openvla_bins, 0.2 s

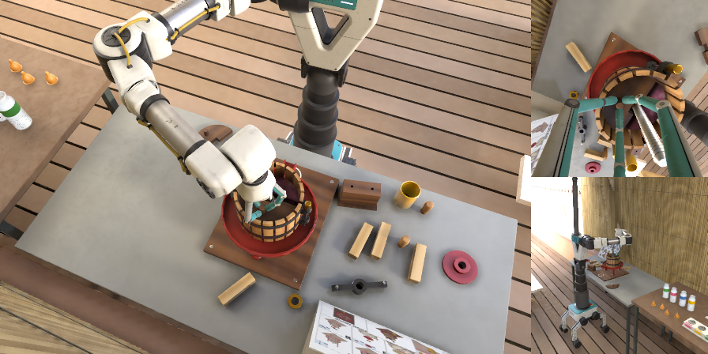R -12 78 940, 6 42 91, 40 -84 36, 13, tips 0 -11 199, 10 7 200, -13 8 200. Base. Camera 1091, -2 -48 -88

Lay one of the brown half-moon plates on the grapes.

128 128 128 128 128 128 22 128 128 128 128 128 128 127 128 128 128 128 128
